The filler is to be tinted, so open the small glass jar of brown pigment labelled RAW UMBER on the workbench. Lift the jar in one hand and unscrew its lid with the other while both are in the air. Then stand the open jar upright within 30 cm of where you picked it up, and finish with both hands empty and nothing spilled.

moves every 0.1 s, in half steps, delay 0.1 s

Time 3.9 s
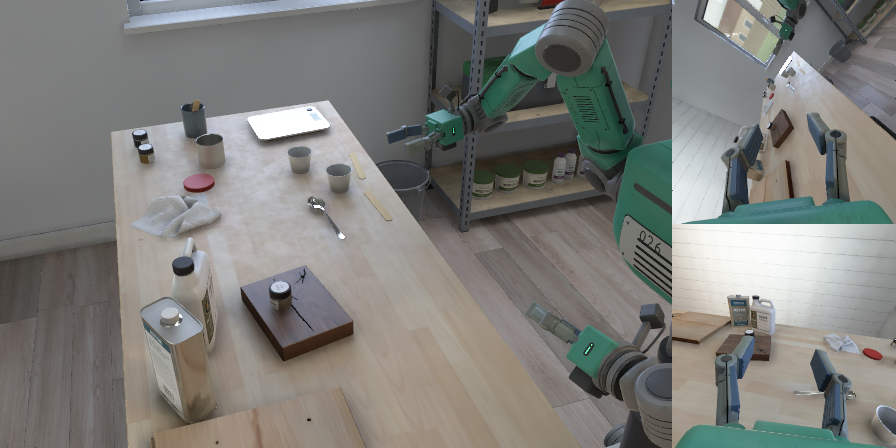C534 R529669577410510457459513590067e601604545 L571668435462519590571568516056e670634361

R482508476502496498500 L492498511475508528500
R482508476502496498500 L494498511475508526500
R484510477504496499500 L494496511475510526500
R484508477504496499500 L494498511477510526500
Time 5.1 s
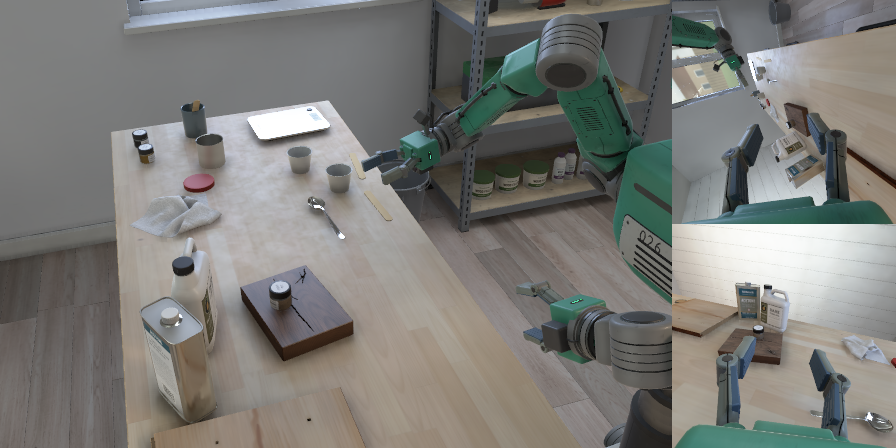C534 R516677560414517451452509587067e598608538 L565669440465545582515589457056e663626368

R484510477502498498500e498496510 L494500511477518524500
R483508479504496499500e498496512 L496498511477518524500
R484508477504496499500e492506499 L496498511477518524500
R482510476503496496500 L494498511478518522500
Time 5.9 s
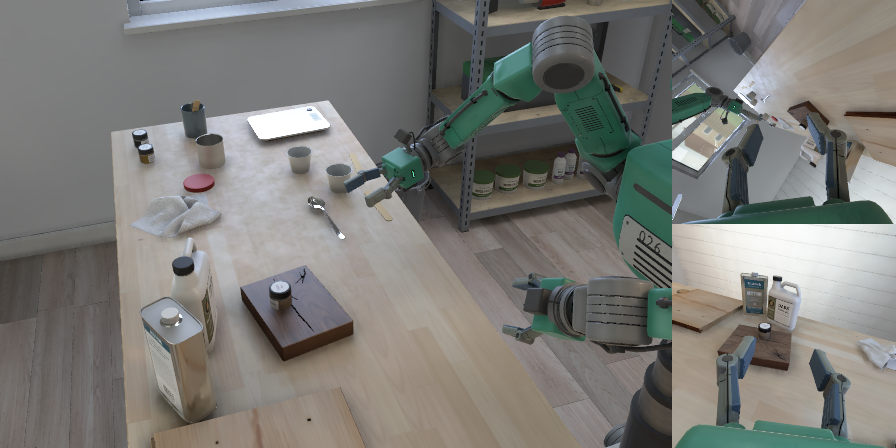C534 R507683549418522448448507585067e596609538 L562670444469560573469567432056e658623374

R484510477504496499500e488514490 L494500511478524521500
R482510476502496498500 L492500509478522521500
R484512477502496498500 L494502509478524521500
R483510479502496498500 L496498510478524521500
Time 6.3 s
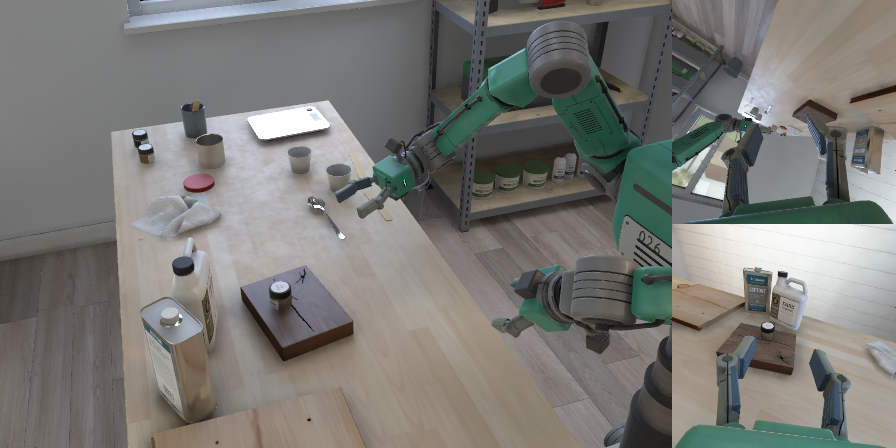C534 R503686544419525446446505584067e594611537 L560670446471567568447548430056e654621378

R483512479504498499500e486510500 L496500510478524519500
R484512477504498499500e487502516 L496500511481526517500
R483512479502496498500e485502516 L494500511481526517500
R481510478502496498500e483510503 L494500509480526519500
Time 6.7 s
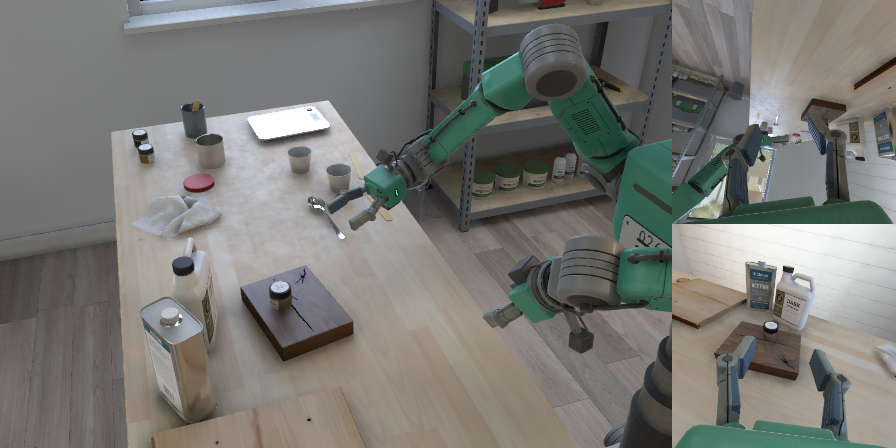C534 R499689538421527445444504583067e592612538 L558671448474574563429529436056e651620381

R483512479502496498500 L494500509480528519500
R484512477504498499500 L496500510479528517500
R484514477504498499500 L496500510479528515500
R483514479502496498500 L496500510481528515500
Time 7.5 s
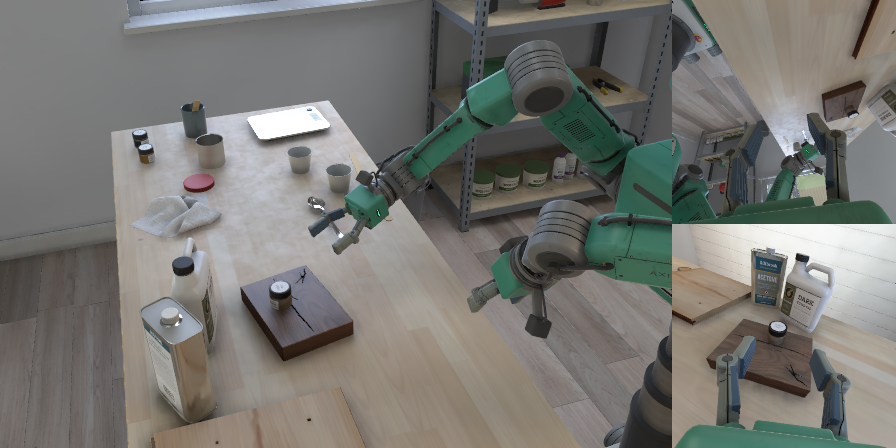C534 R490696528425532442439502579067e586618535 L555672452480585549404494471056e644620388

R485514479502498498500 L496500510484530511500
R485514479502496498500 L496500510484532511500
R483516481502496498500 L497502508482532511500
R485518481502498498500 L496502510484532511500
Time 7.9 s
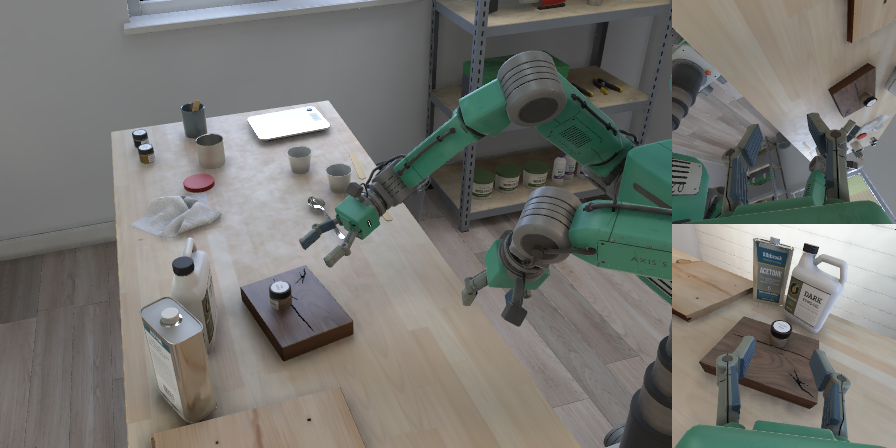C534 R485700524427535441437501578067e583622533 L554673454483589542402483496056e640620392

R490512486502498498500 L497500508488522508500
R497502493 L502498502493510503500
hold
hold
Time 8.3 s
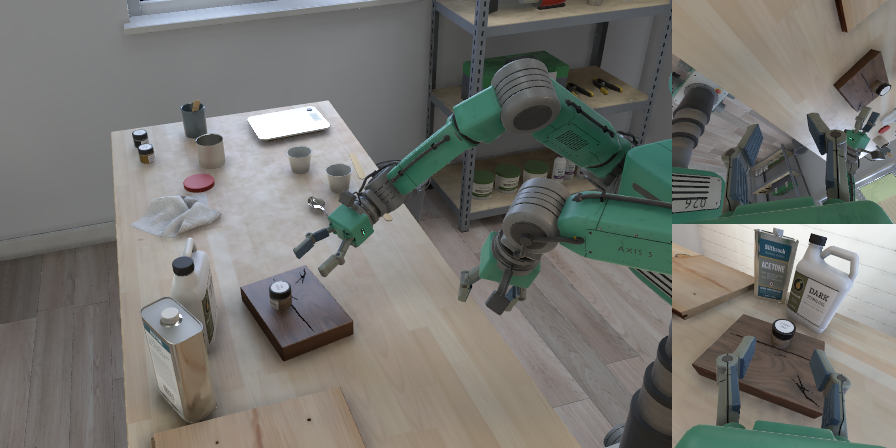C534 R483703521428536441436500577067e581625532 L553674455484591537403479511056e637621395

hold
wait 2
R504494501 L504496499
R504492501 L506496499
hold
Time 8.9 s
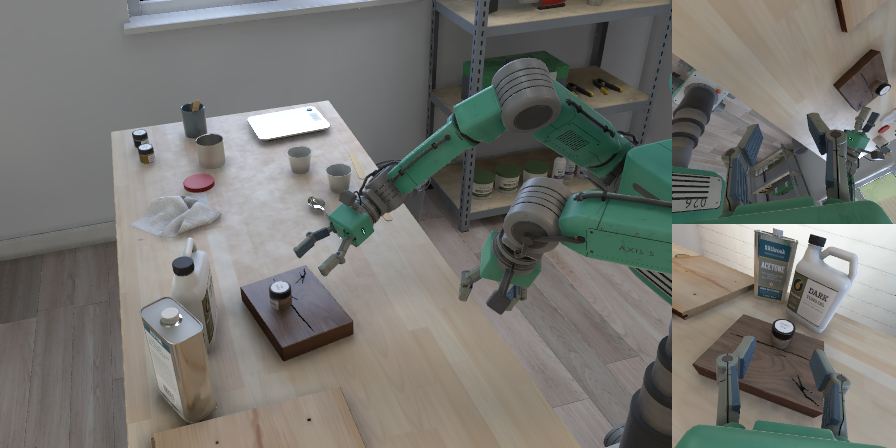C534 R483703522428536441436500577067e581625532 L553673455484591537403479511056e637620395

hold
hold
R495508491 L499498504493514503500
R489516484 L497500508487528506500
R485520483 L494502509484532507500
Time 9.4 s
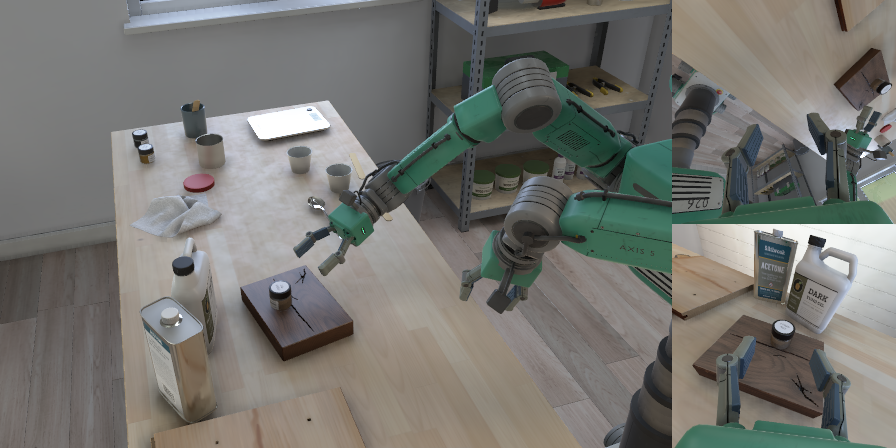C534 R483703521428536441436500577067e581625532 L553673455485592536404478516056e637620396

R486518487 L497502508486530508500
R495510493 L501498504491518505500
hold
hold
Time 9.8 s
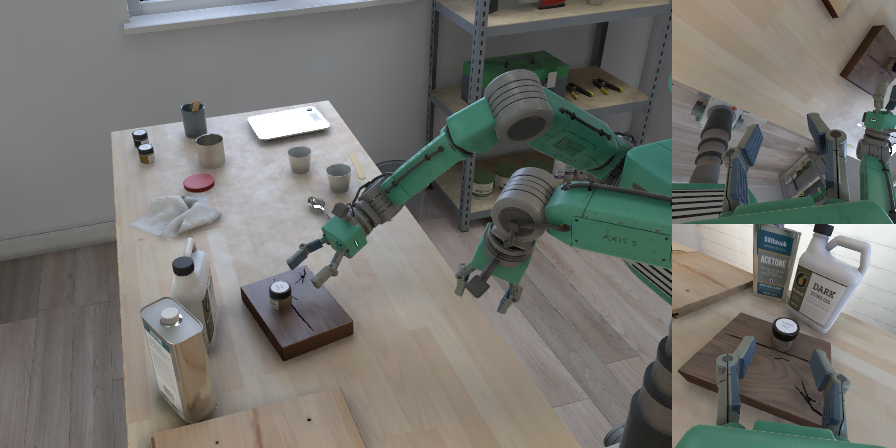C534 R480708518428536441436500577067e578629531 L552674457487594530410476537056e634621399

hold
R488506490 L502498500
R475516479
R468524472500500502500e474536499
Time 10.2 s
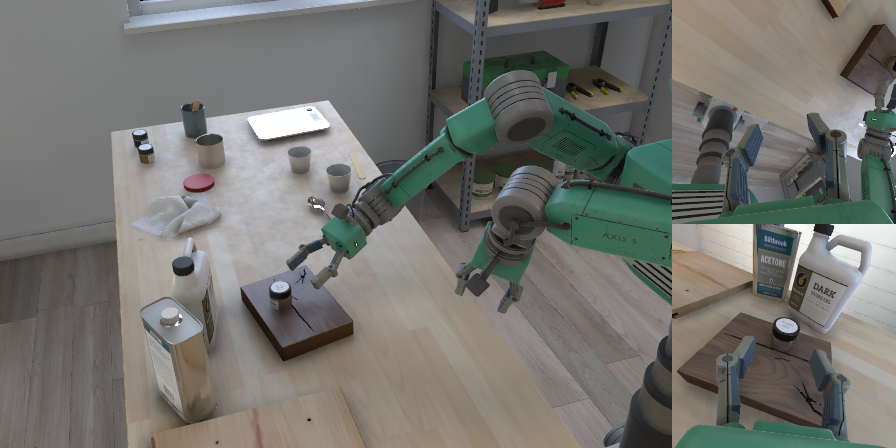C534 R479708517428536441436500577067e577630531 L552674457487595530410476537056e634621399

R469524470 L502498498
R472520475
R477514480
R484510485
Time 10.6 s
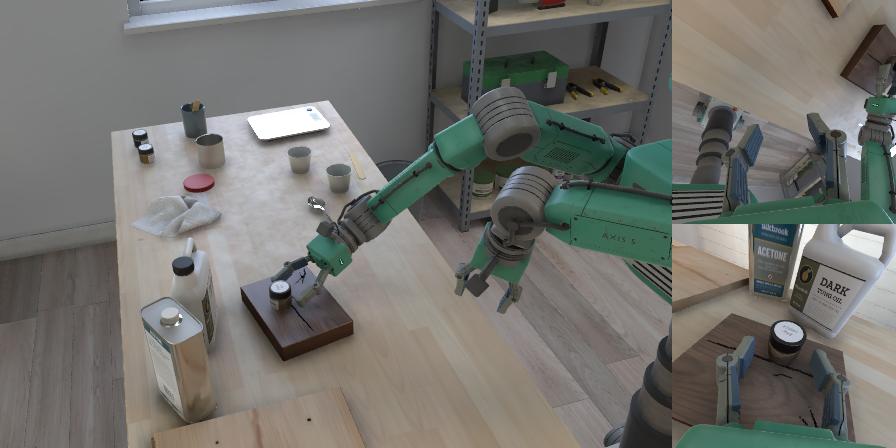C534 R471714511428535440436500577067e573638530 L552674457487595530410476537056e634621399

R492506490
hold
hold
R502496500
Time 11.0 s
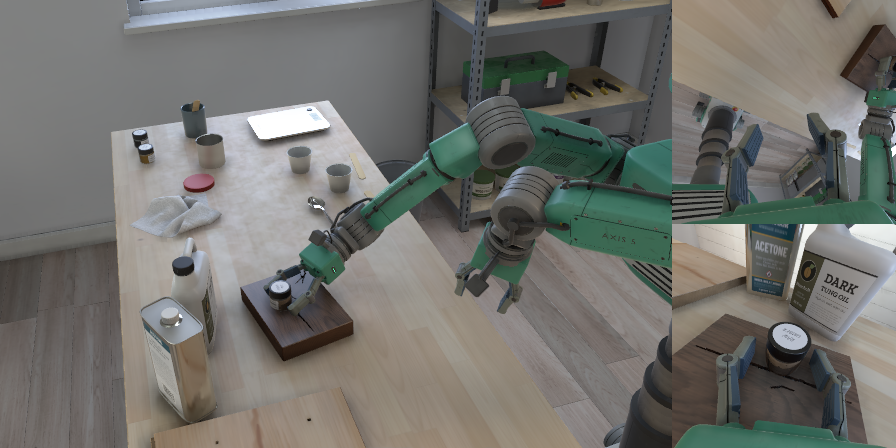C534 R469716509428535440436500577067e571641530 L552674457487595530410476537056e634621399

hold
R502498500502500500460
R502496500502500500460
R504496499500500500460
hold
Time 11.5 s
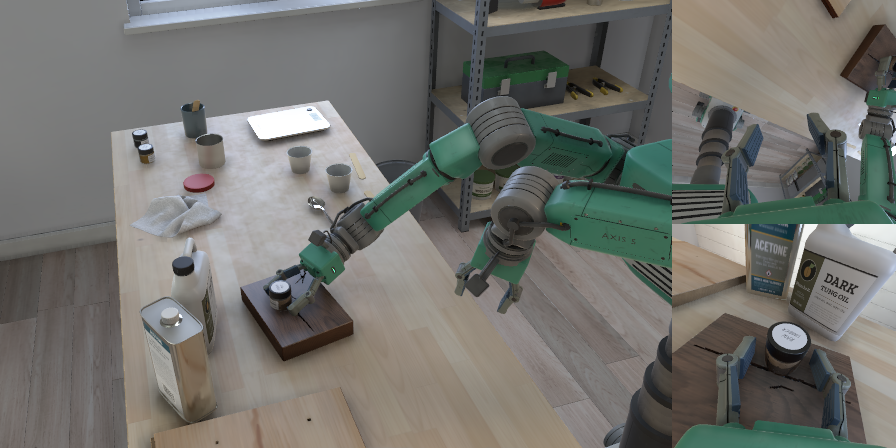C534 R468717509428536441436499577067e571641530 L552674457487595530410476537056e634621399

R502496498500500500460
R502496500500500500460
R502492500 L502498500500502500500
R504476499 L502498502496510501500
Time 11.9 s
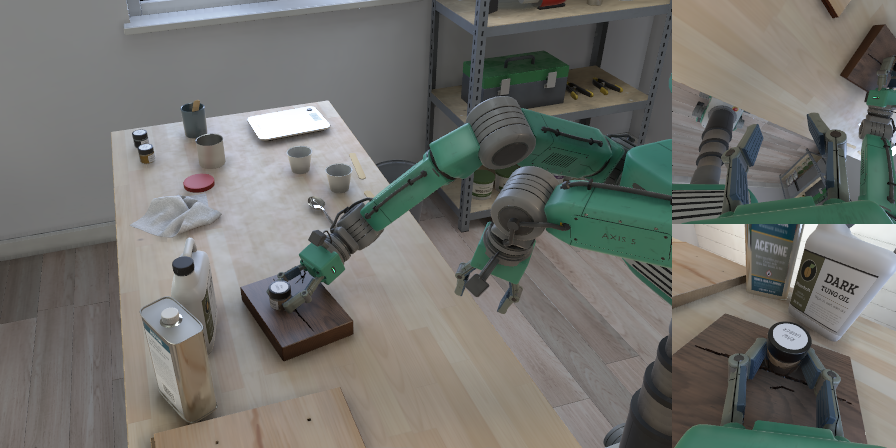C534 R468717509428536441436500577040e571641529 L552674457487595530410476537056e634621399

R509456495 L499498504493518503500
R520440491500492500500 L499500506489526504500
R535436484500484500500 L499502508487532506500
R549446474500480500500e523462508 L496502510485534505500
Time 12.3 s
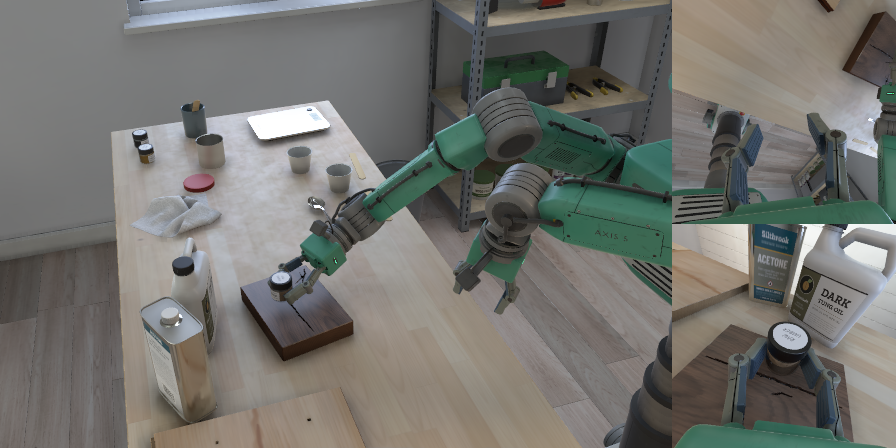C534 R470709508429536439435500576040e574635530 L551675457489596527416477549056e632622402

R560460468500480500500e522460516 L497502508485536503500
R567472465500480500500e519462522 L497502508485536503500
R572480462500478500500e520472512 L499502508487534502500
R574486460500478500500e519478507 L498502510487534502500
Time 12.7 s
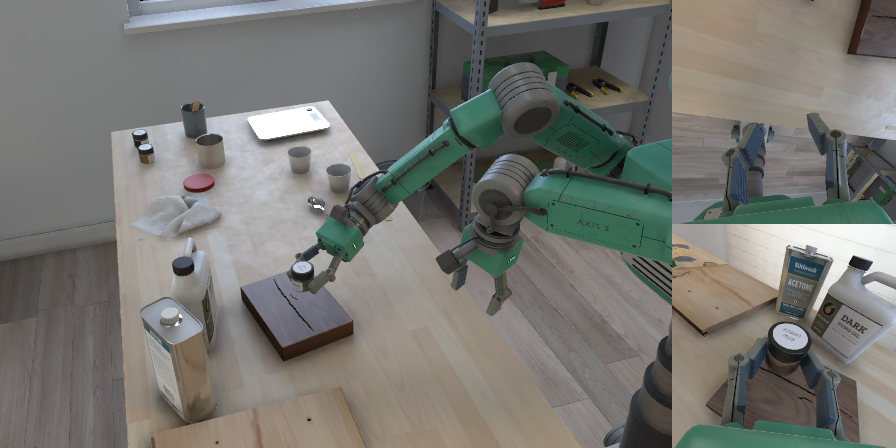C534 R482700502438536430425500566040e581625532 L550676459493598518433481572056e628624407

R572490462500478500500e513476519 L497504508487536502500
R572492462500478500500e511478516 L497504508488536500500
R572494462500478500500e514486500 L497502508488536500500
R574496460500478500500e518490491 L497502508488536498500
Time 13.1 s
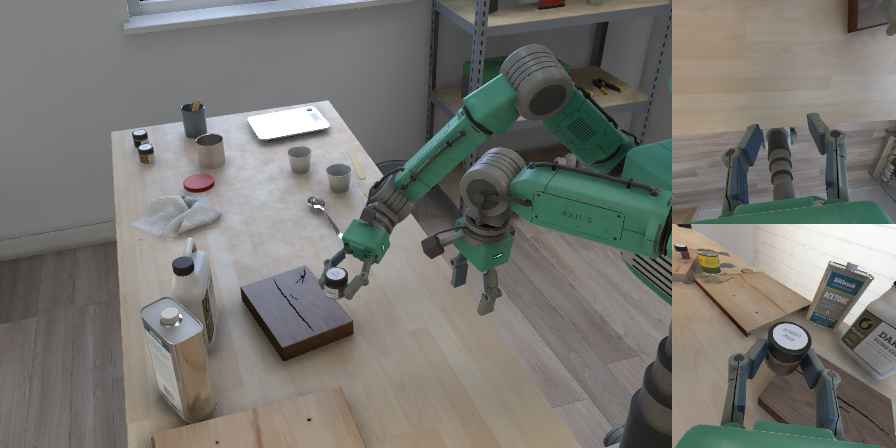C534 R497698494450536421415499553040e586619535 L549677461496599511455489589056e624626412

R574496460500480500500e515490495 L499502508488534498500
R576496461500478500500e509484516 L499504508490532498500
R581496457500476498500e507484517 L498504510492528499500
R589496455500474498500 L496504510494516499500
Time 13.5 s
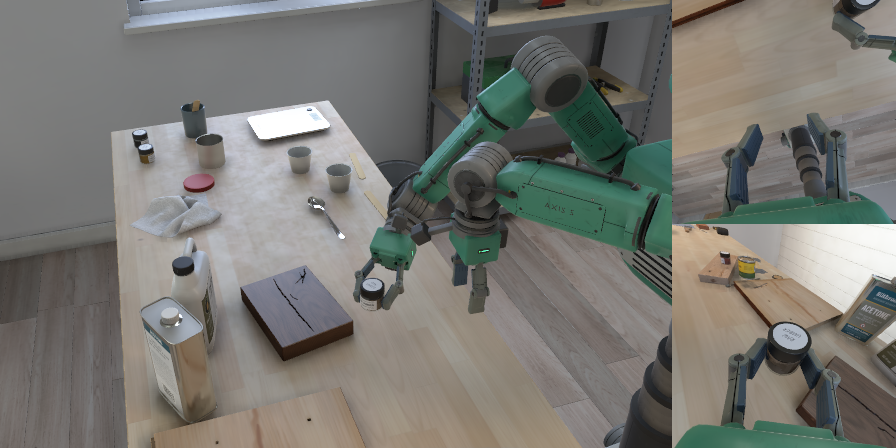C534 R513698485463536414408499539040e591615535 L547678463500600503480497598056e621628418

R598496450500472500500e520490489 L496504511
R601498447500472500500e508490510 L496506510
R594496450500472500500e506490511 L496504510
R573496464500478500500e506498499 L496504510
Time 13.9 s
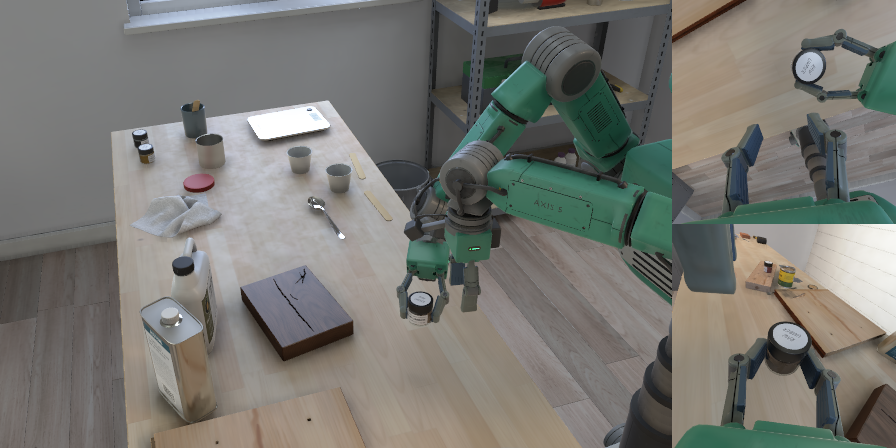C534 R533698474481536409402500520040e595611535 L546680466500600500487500599056e618630422

R551498474500484500500 L499502506
R527498486
L502496500
R502496498
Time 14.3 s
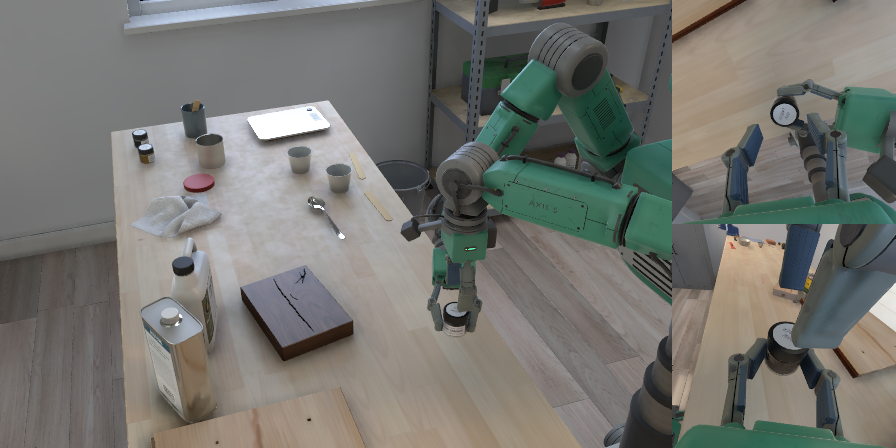C534 R545698468492536407400500508040e598610535 L545681467500600500487500599056e618631423

hold
L504500499
L504514499
L504526499
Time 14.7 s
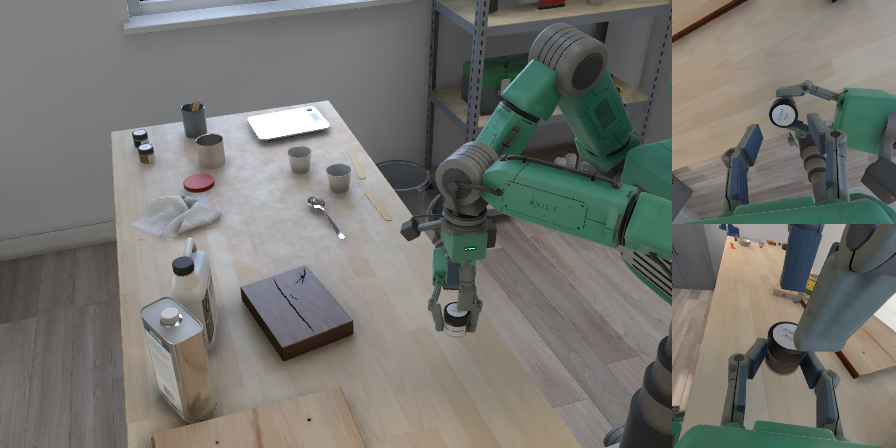C534 R545698468492536407400500508040e598610535 L545681467500600500487500599056e618631423

L502532500
L502530500
L504524499
L504516499
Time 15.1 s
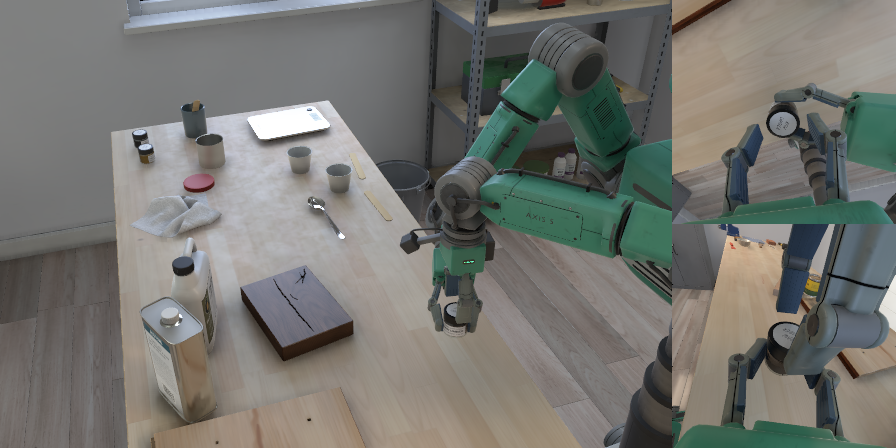C534 R545698468492536407400500508040e598610535 L545688468500600500487500599056e617633422

L502506498
hold
hold
hold
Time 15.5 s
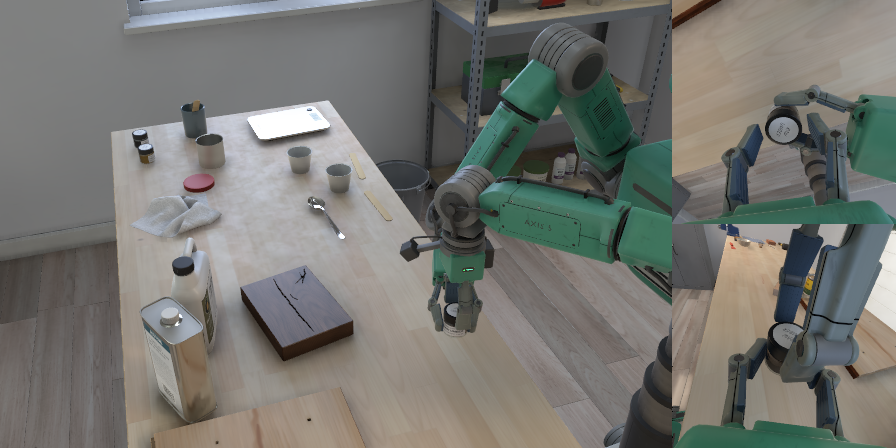C534 R545698468492536407400500508040e598610535 L545690467500600500487500599056e616633421

L504498499500500500460
L504498499500500500460
L504496499500500500460
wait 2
L502498500500500500460
L502498500500500500490
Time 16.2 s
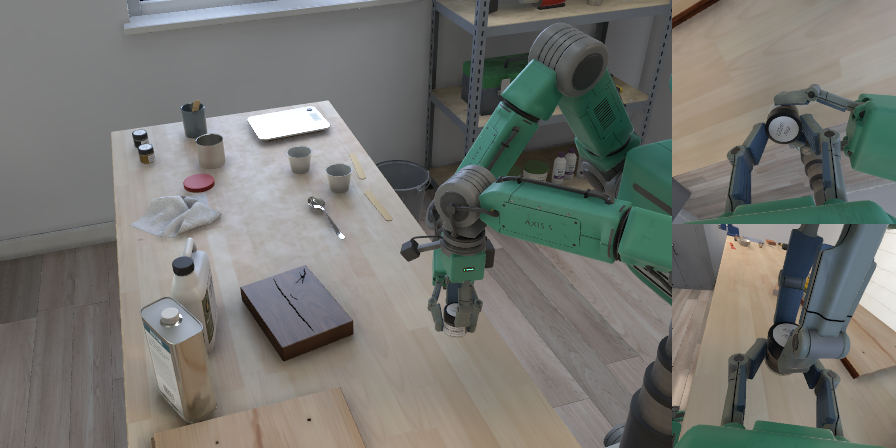C534 R545698468492536407400500508040e598610535 L545690467500600500487500599042e616633421

L502498498500500502490
L502498498500488502490e496508497
L504496499500468500500
L502498498502438500500
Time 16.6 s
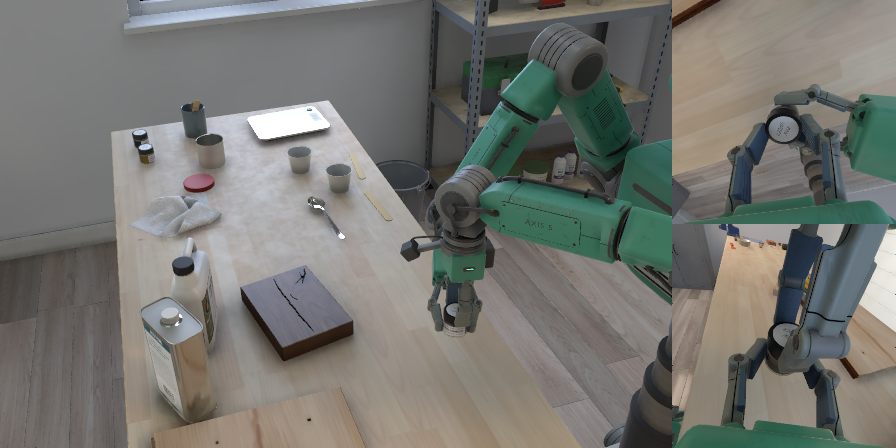C534 R545698468493536407400499507040e597610535 L545690467500600500485500599041e616633421

L502496500500410500500
L502496500500396500500
L502496500500394502500
L502498498498394502500e505488517
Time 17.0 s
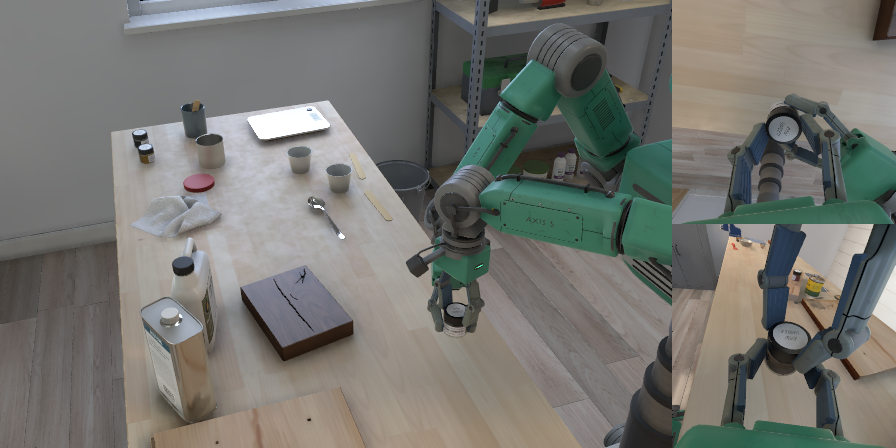C534 R545698468493536407400500508040e598610535 L545690468501600500432500574041e618630424

L502496498498396500500
L502498498498398500500
L504496499498396502500
L504496499498396502500
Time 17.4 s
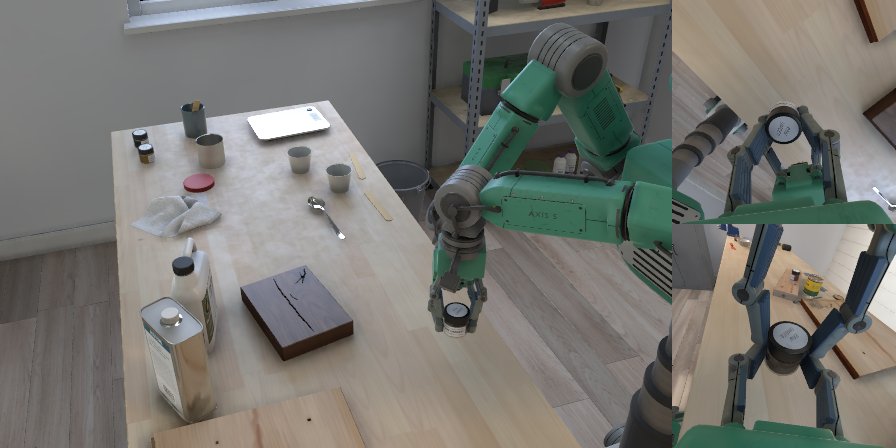C534 R545698468492536407400500508040e597610534 L545690468501600501400501504041e620627428

L504496499498396500500
L504496499498396500500
L504496499498398500500e506494525
L506496499498396500500
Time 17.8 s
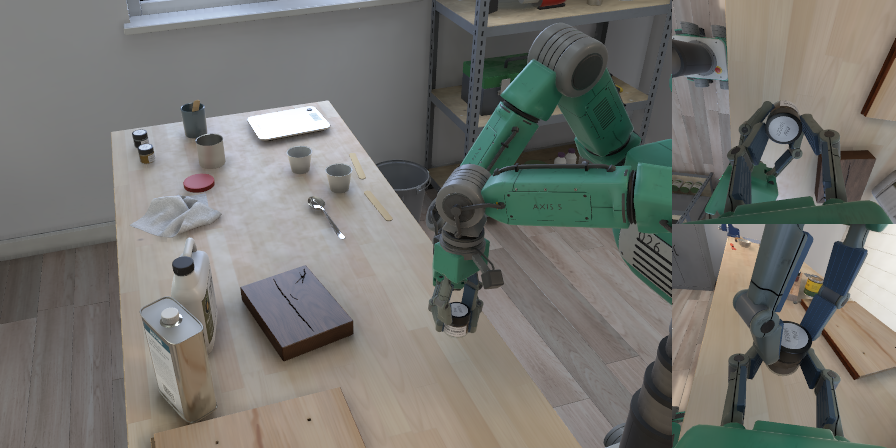C534 R545698468492536407400499508040e597610535 L545690468500600501427501431041e622623434

L506496499498398500500
L506496499498398500500e502500525
L506496499498396500500e498504512
L504496499498396500500e495506503
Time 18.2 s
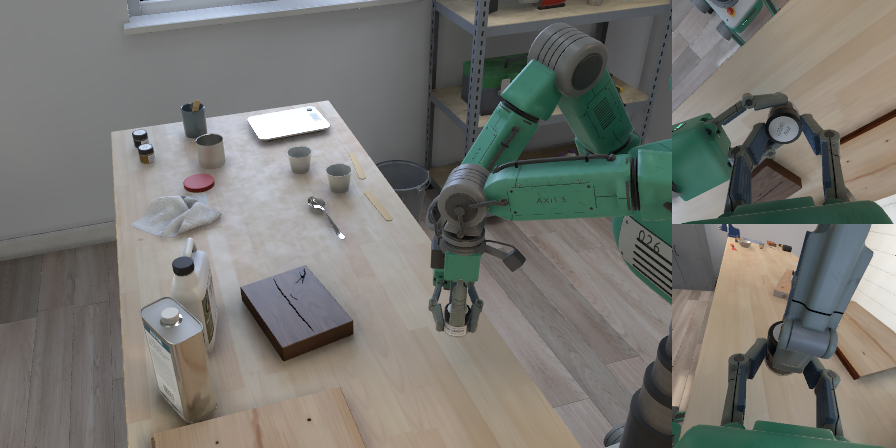C534 R545698468492536407400499508040e598610535 L545690467500600500497500400041e624621439

L504496499498396498500e492510499
L506496499500396498500e495506503
L506496499500398500500e497504504
L506494501500396500500e494506499
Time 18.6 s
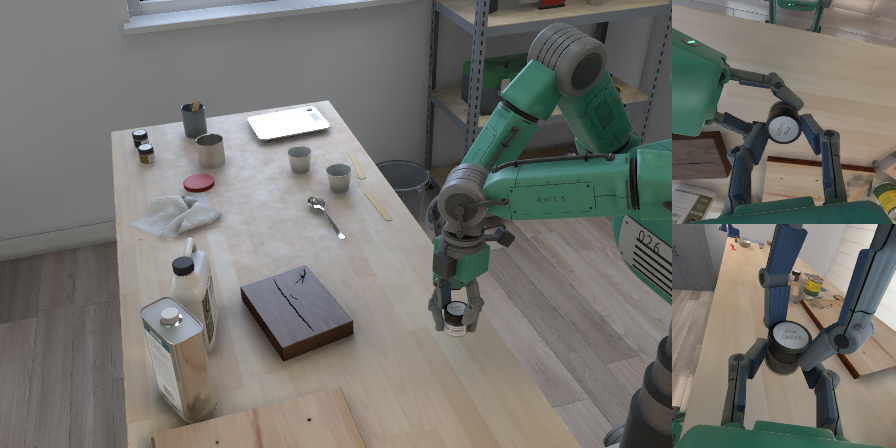C534 R545698468493536407400500508040e598610535 L545690467500600500569500428041e625621440

L506496501500396498500e492508497
L504496499500396498500e492508499
L504496499500396498500e494508499
L506494501500398500500e493508495
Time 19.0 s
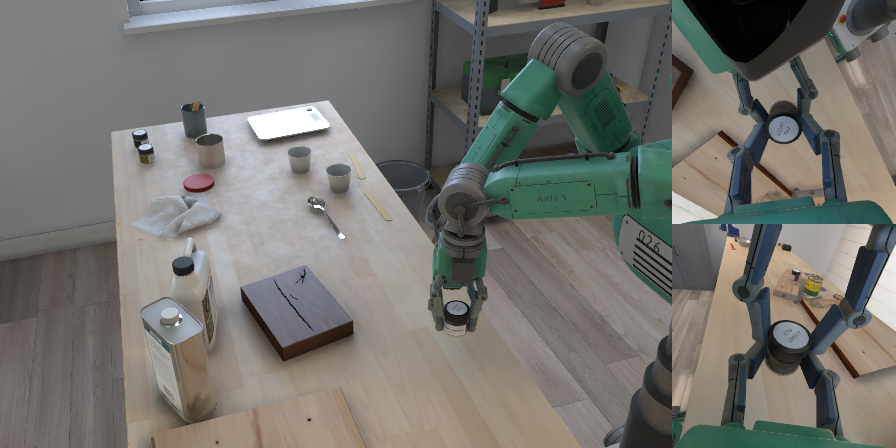C534 R545698468492536407400500508040e598610535 L545689467500600500600500498041e625621440

L506494501500396500500e496506501
L504496499500420500500e494506501
L502494498500462500500
L502494498
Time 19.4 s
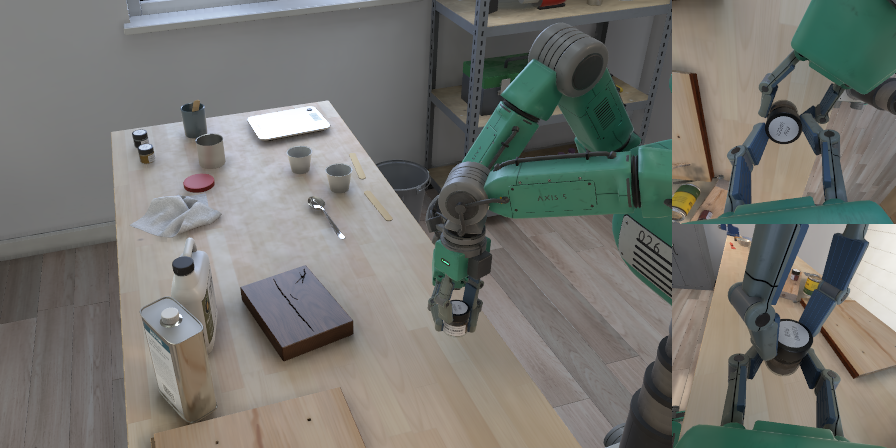C534 R545698468492536407400500508040e598610535 L545689468500600500576500564041e625621440

Le494508491
hold
hold
hold
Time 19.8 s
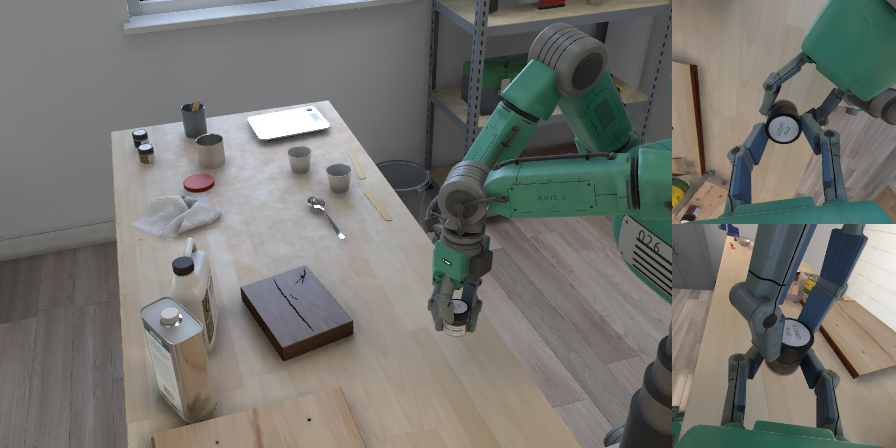C534 R545698468492536407400500508040e598610535 L545689467500600500574500567041e624621439

R504500501 L504480501
R500504500 L504464499
R486502508500502500500 L504468499
R469498517500506500500 L502482498
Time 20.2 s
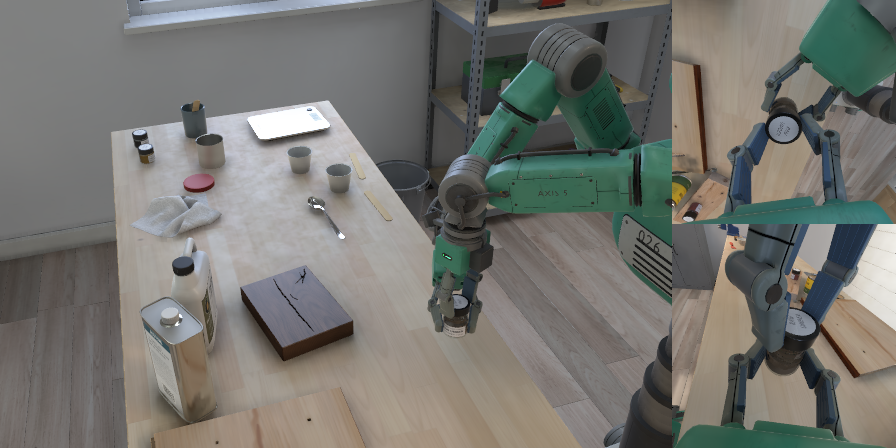C534 R545699468492536407400500508040e597610534 L545685467500600500574500567041e625620439

R444496529500514500500 L502486500
R426496542500524500500 L502486500
R415496546500530500500 L504494499
R410496547500532502500 L504508499
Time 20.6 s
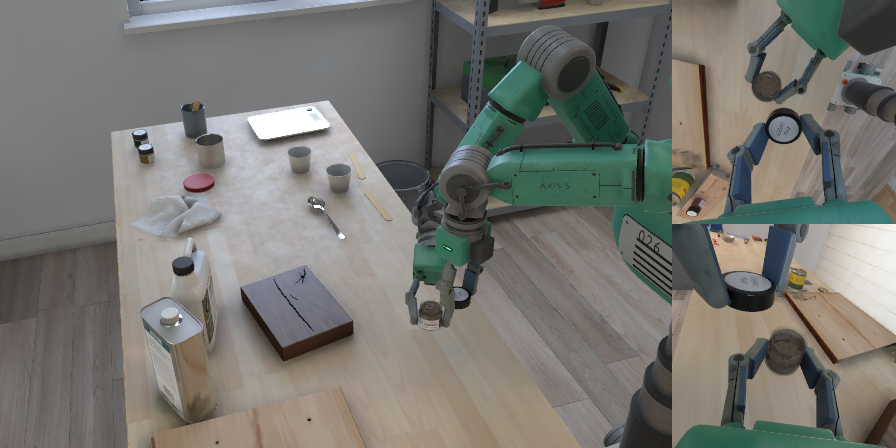C534 R533699475483536408402500518040e593612537 L545682468500600500574500567041e625620440

R408496549500532502500 L503524496
R410498549500532500500 L502540498
R410498547500532500500e471518513 L504552499
R410500547500532500500e470522511 L504562499
